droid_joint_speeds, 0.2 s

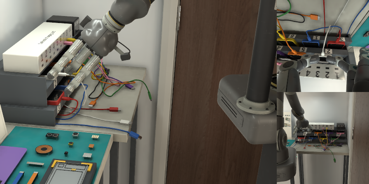R joints -77 16 -5 122 -19 3 -73, 251 585 981, 22 60 -77, -95 30 -4, 18, tips 0 -22 158, 30 117 164, 0 20 161, -30 120 160. Torso joints 708. Base. Camera -944 607 1415, 90 -17 -39, -17 -99 4

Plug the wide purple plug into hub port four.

[-0.09, -0.10, -0.02, -0.42, 0.13, 1.51, -0.52, 0.88, 0.000, 0.000, 0.000, 0.000, 0.010, -0.009, 0.000, 0.000, 0.000, 0.000, 0.008, -0.005, 0.001, 0.000, 0.000, 0.00]
